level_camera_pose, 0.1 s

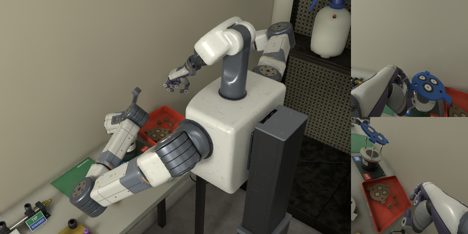R -3 1044 1547, 0 100 0, -97 0 25, 15, tips 17 26 106, 17 68 108, 6 44 74, -10 40 66, -21 39 59. L -227 1028 1295, 9 82 57, 99 0 -16, 6, tips 18 -31 107, 18 -61 109, 7 -45 63, -11 -43 56, -22 -42 51. Base. Camera 1227, -1 61 80, 100 1 0
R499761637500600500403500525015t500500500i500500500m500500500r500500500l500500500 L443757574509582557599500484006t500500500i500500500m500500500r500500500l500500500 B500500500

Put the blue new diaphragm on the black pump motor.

Rt500499500i500501500l501500500 L443759574509582557599500484000t500496498i501507497
